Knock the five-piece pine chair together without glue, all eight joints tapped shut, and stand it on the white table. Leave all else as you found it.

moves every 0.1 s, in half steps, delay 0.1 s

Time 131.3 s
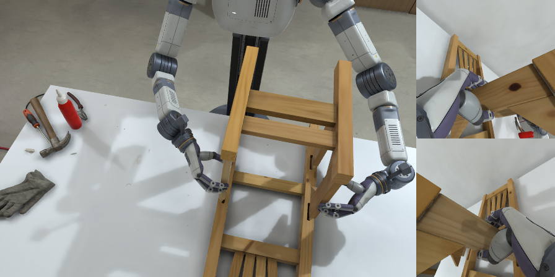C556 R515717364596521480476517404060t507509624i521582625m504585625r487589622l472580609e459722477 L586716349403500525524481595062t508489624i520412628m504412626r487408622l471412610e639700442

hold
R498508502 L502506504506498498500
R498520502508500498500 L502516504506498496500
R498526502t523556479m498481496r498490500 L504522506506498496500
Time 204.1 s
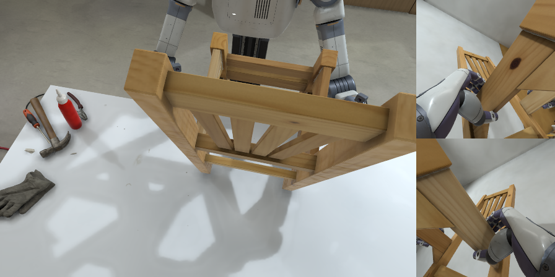C556 R500668385583511445494404471059t515505624i519580625m504580625r488579621l472581609e458728487 L569668370402511485506596529059t515495624i520420625m504420625r488421621l473419609e619725454

R500502510470498505500e516500491 L500502508470500507500
R500504508470500505500e512500490 L500506508470500509500
R500504510472500505500e516500491 L500506510474500507500
R502504510476498505500e520500491 L502504512478500507500
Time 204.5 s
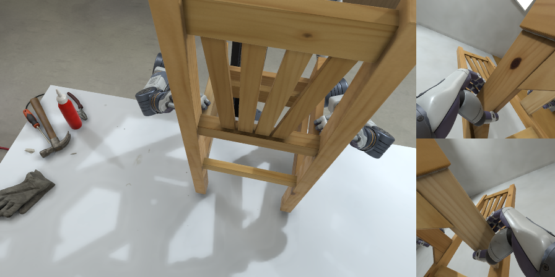C556 R500670386582504443499400492059t515505624i520579625m504579625r488578621l472581609e462729486 L569670370401503483502600508059t515495624i520421625m504421625r488422621l473419609e612725451

R502502512482498503500e518500493 L502502512482502505500
R502500510486500501500e514500495 L502502510486502503500
R502496510490500500500e508500496 L500494510492500504500
L500490510
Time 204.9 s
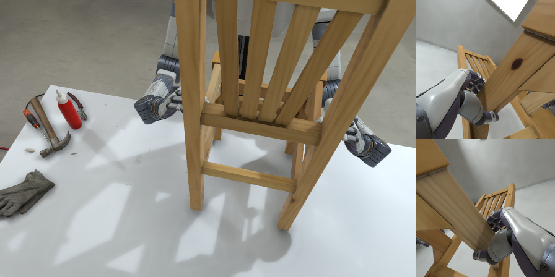C556 R500673386582499443502400505059t515505624i520579625m505579625r488578621l472581609e466729484 L569673370401498483499600495059t515496624i521421625m505421625r488422621l473419609e608724450

R500488510
hold
hold
hold
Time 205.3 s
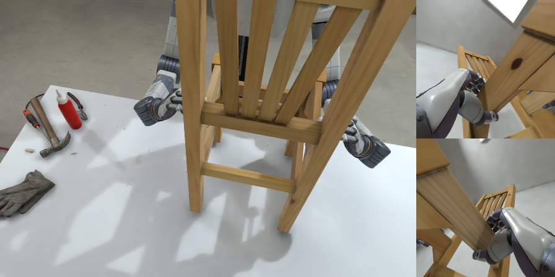C556 R499673386582498443502400507059t516505624i520579625m505579625r488578621l472581609e466729483 L569673370401497483499600494059t516496624i521421625m505421625r488423621l473419609e608724450

hold
R501486514
R503484518
R503484518
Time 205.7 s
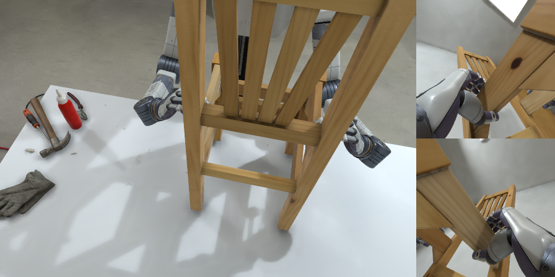C556 R499673386582498443502400506059t516504624i520579625m505579625r488578621l472581609e465729484 L569673370401498483499600494059t516496624i521421625m505421625r488423621l473419609e608724450

hold
hold
hold
R500496510 L500496510
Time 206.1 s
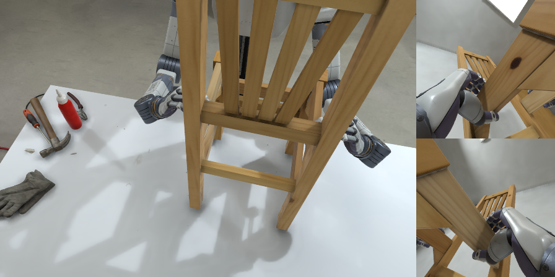C556 R500673387582499443503400506059t516504624i520579625m505579625r488578621l472581609e465729484 L569673370401498483499600494059t516496624i521421625m505421625r488423621l473419609e608724450

R502504510 L500504510
R502510510 L502508510496500500500
R502508510496500496500 L502508508
R502508508 L502508508
